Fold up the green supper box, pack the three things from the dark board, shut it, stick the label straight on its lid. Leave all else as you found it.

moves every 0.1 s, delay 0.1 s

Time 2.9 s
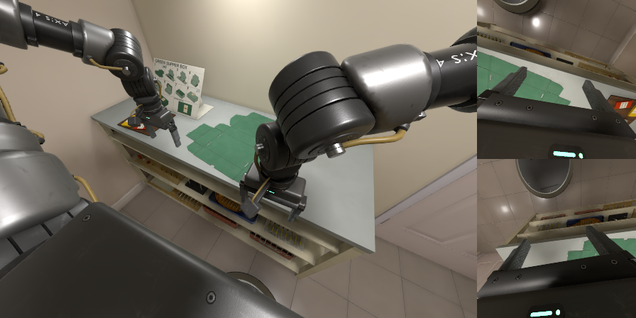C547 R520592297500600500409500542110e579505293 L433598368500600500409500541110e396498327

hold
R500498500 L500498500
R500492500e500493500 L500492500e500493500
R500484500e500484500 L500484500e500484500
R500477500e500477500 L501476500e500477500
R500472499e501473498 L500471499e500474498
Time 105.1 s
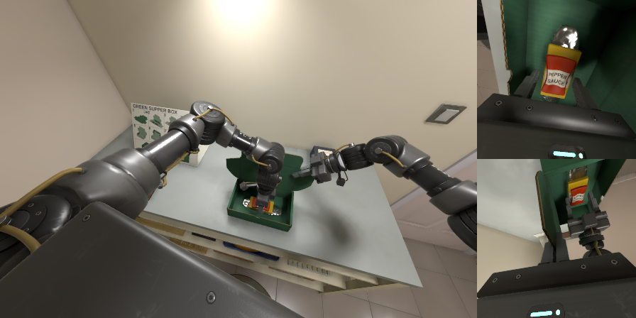C547 R558628350428567518473497404003e625574278 L528665336500600500527500596066e477567352

hold
L492482502499500497500
R500499499 L483466505498500493500
L470458509497500488500
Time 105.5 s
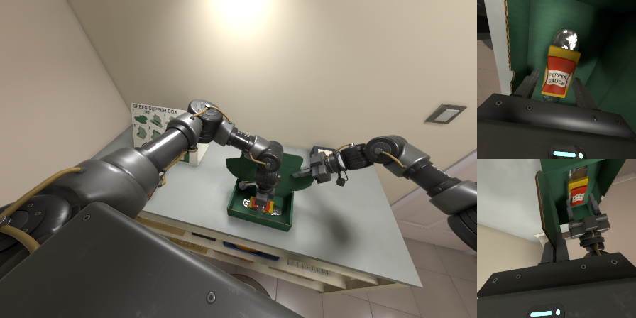C547 R558628350428567519473497404003e625574278 L525659336503600499527500596066e471563354

L461462511496500485500
L455469512494500482500
L453475513494500481500e397492499
L452479513493500481500e395496488
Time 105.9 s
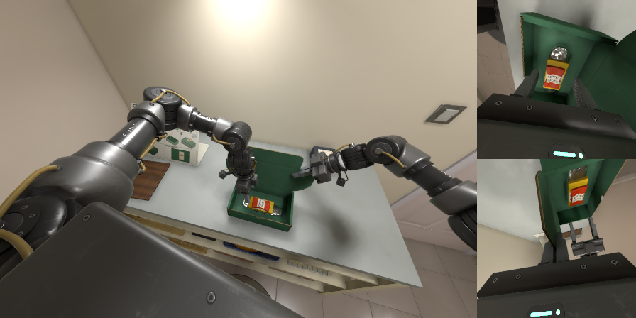C547 R558628350428567518473497404003e626574278 L512648340522597493527500596066e447559358

L453480514494500481482
L455481518494500481500
L457484525494500482500
L462487534495500484500
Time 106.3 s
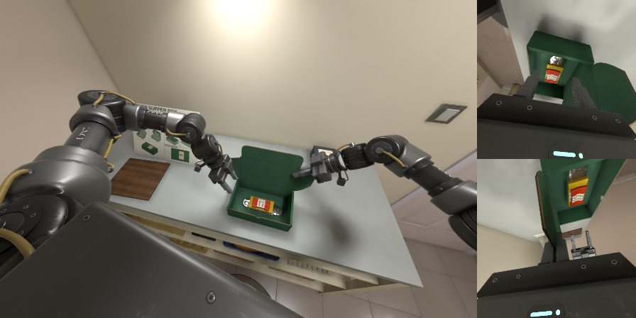C547 R558628350428567519473497404003e626574278 L495640346545588486527501596053e409558352

L467490542496500486500
L474492548496499488500
L481494551496499488500e494499496
L494495554496500488500
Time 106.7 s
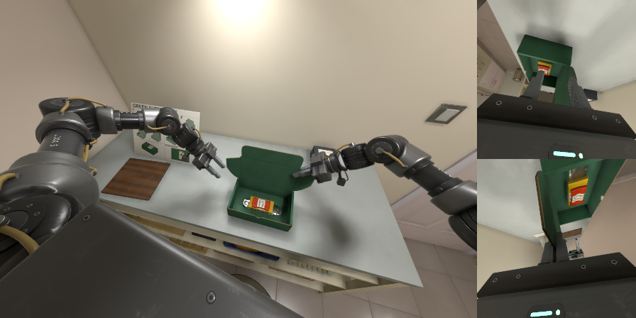C547 R558628350428567519473497404003e626574278 L482636365562576481527502596048e392558342

R500499500 L508496552497500489500
L525498538497500491500
L535499518498499494500
L527499492
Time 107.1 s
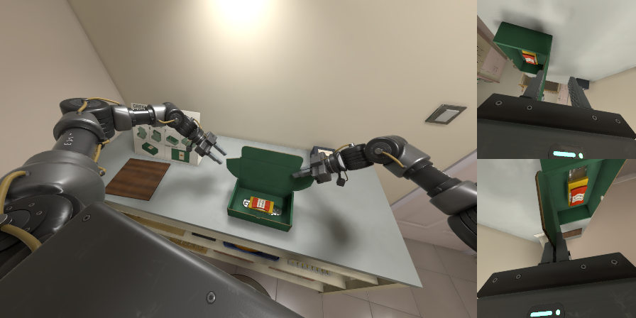C547 R558628350428567518473497404003e626574277 L487636379570568478528502596048e400560346

L512497472
L504496460
L510494460
L521494468e498500499
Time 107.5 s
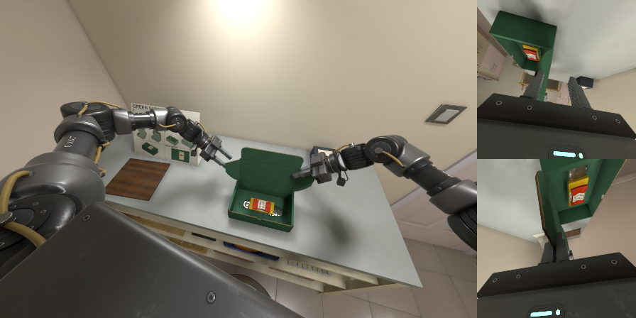C547 R558628350428567517474497403003e626574278 L492635370571567479527502596048e399563346

L530495477e509500505
L536496487
L535496493
L529497500
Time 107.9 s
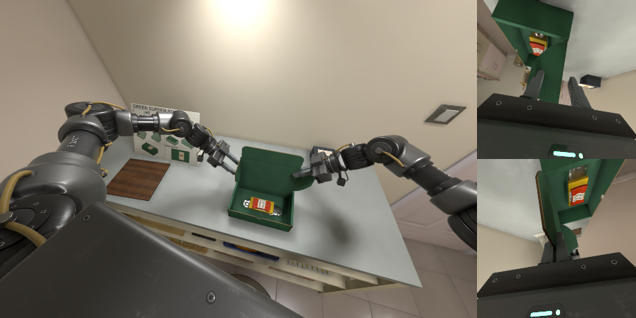C547 R559628350428567518473497404003e625574278 L502633362571567479527502596048e400563347

L521499503500500500460
L512500505500500500460
L506500504500500500460
L502500503500500500460
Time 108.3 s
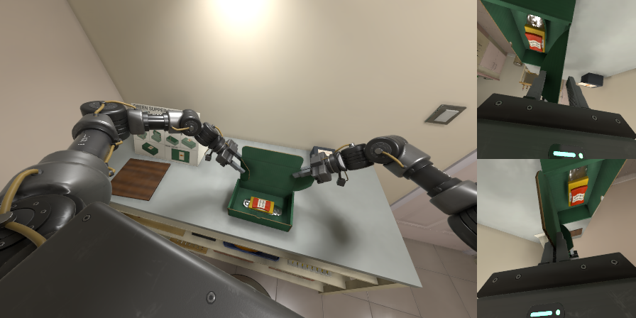C547 R558628350429567519472497404003e626574278 L510633363571567478528502596034e407564350

hold
hold
hold
hold
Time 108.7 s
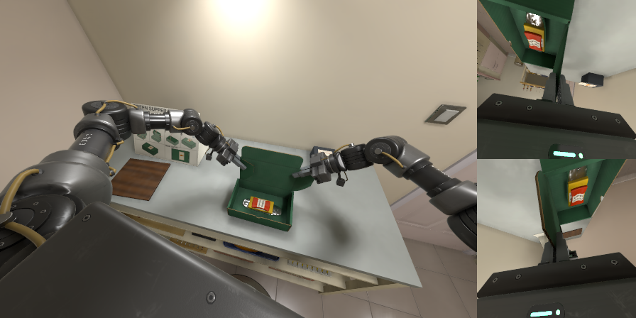C547 R558628350428567519473498404003e626574278 L510633364571567477529502596006e408564350

hold
hold
R500499499500500500532
hold
L500500501
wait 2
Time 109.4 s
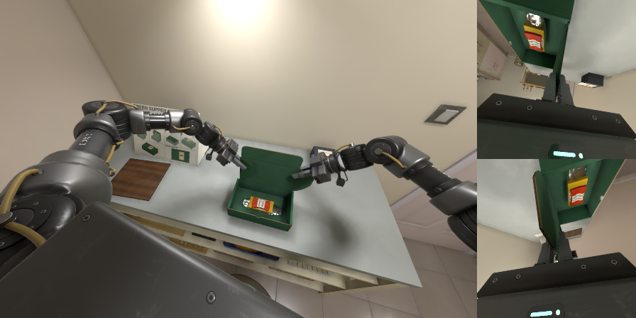C547 R558628350428567519473498404018e626574278 L510633364571567477528502596006e408564350

hold
R509502495
R525506486501500500500
R539509480
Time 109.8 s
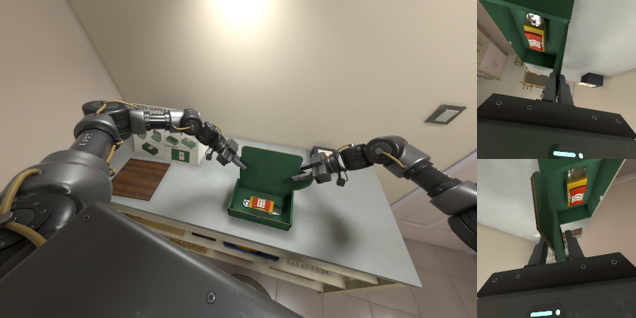C547 R559628350428567519473498404035e626574277 L510633364571567478528502596006e409564350

R546510479
R533508477
R510505473
R485502471 L499500500500499500500
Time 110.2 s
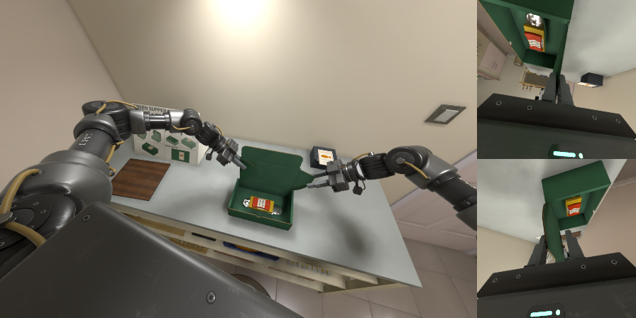C547 R573632343428567520472499404035e634575268 L510633364571567478528502596006e408564350

R472500475
R465499484
R464499495
R470501500502500500500 L501500500502498499500
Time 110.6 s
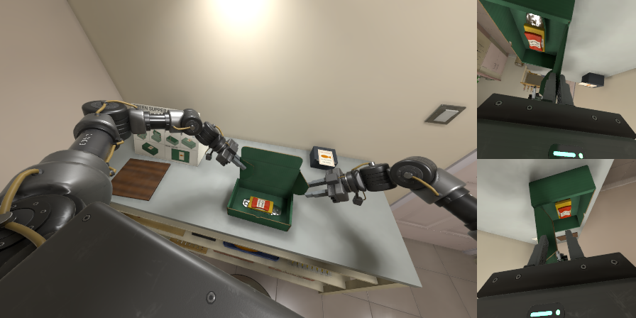C547 R566632334429567520472499404035e637579262 L510633364570567477529502596006e408564351

R482504498506500499500 L500501496506498498500
R491506493509500498500 L499502492510499497500
R497506490511500497500 L498502489511499497500
R497508489513500496500 L498504487513500496500
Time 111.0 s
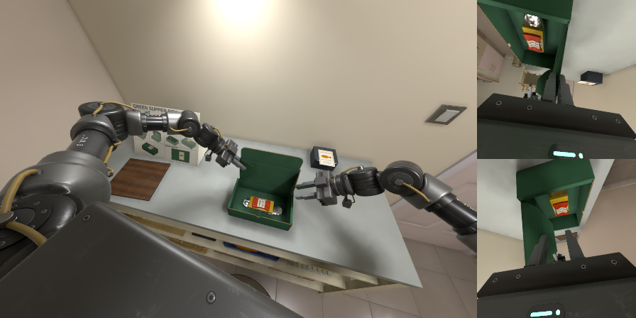C547 R558633332430567524472505404034e636583261 L510633363572567482528495596006e406565349

R497512489516500495500 L497505486516500495500
R495515488518499495500 L497506484518500494500
R496516487520499495500 L496508483519500494500
R496516487517500496500 L496509483520500494500
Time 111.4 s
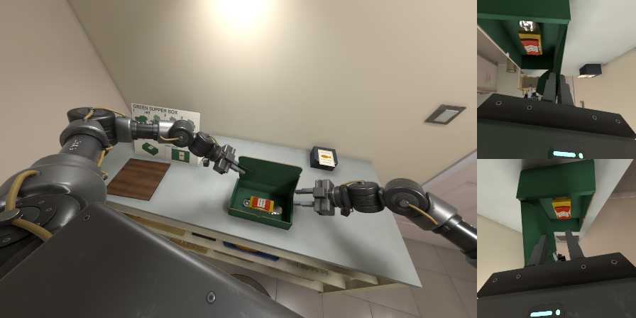C547 R557637328434565536473525407034e639589253 L508634358576565495527475593006e399567345

R496516488511500497500 L496510484519500494500e484515486
R496516489505500499500 L496511484519500494500e486517486
R496517489e500509489 L496512485519500494500e488520485
R497519490501500500500 L496513486519500494500e490524484
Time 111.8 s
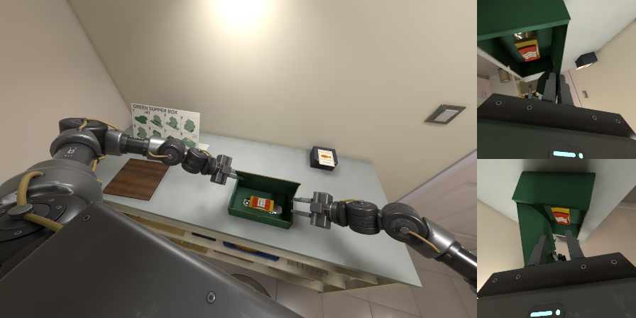C547 R555643323436561547475541412034e640595244 L507636352581558512524449583006e392572340

R497519491 L496514486519500494500e492526484
R504512493499500500532 L496514487519500494500
R516499495495500501500 L497515488519500494500
R522490498495500502500 L497513490515500496500
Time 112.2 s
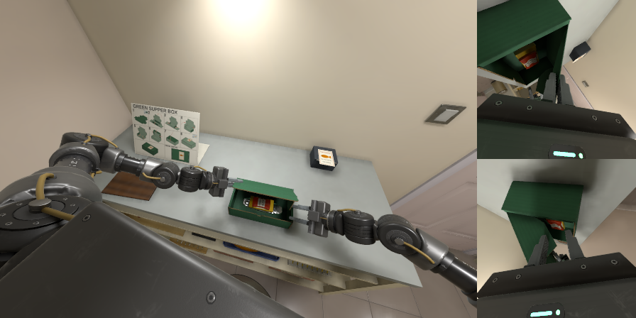C547 R555650320436561547475541412040e639598240 L505640347585546526519428566006e389582334

L498509494509500498500
R506498500
hold
hold
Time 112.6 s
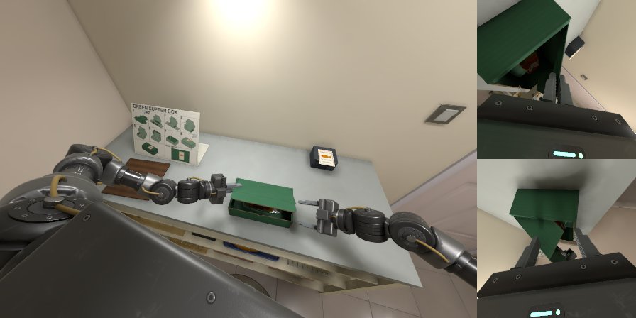C547 R561647319435562544474537411066e642595239 L505643345586539532516418555006e388588330

hold
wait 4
R499501500
hold
hold
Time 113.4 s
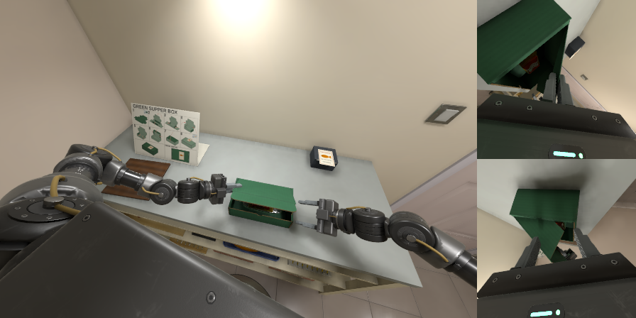C547 R561647319435562544474537411066e642595239 L505643345586539532516418555006e388588330

hold
R498480502497499499500
R497460504494499499500
R495445507493498498500
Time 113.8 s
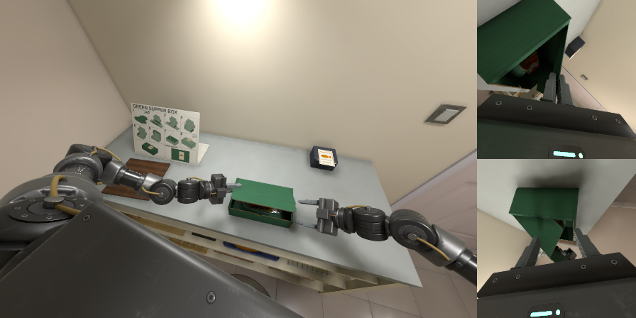C547 R560643319435563543475535410066e642594240 L504643345586539532516418555006e388588330

R493447506492498498500
R487453507493498498500
R480465507493499497500e492471537
R466480509494500495500
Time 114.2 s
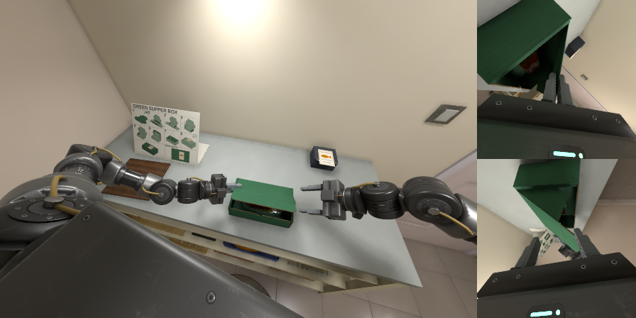C547 R557625322436568535477527406066e643582250 L505643345586539532516418555006e389588330

R455493511494501494500
R448501513494502493500
R448503512495502493500
R450508507495502493500
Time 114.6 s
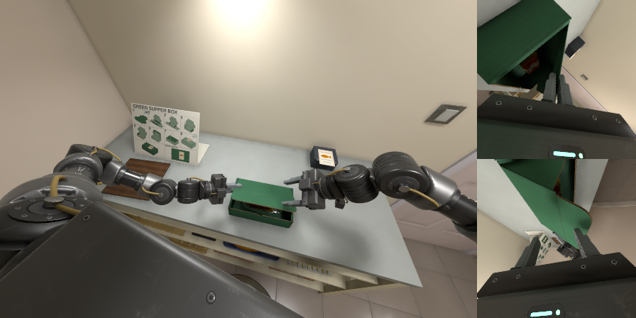C547 R541622326442576531478521405066e634576269 L505643345586539532516418555006e389588330

R455515501496502494500
R469529495498501496500
R485540493
R498545499499500500500
